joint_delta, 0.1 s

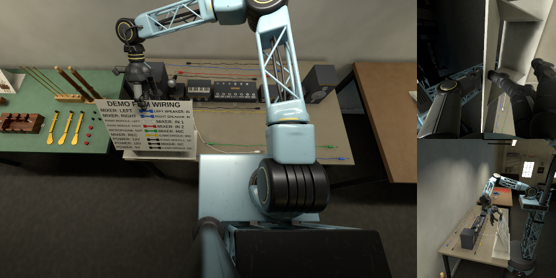R joints 0 74 72 93 146 -77 -102, 430 482 406, -62 1 -78, 78 -2 -62, 0, tips 0 -10 175, 30 94 176, 0 10 177, -30 95 176. Torso joints 787. Base. Head 0 69. Camera -3 204 1112, 36 0 -93, 0 -100 0

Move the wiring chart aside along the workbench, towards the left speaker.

R464516497465496502506501t500526484i500500500m500457471r500500500 E500499
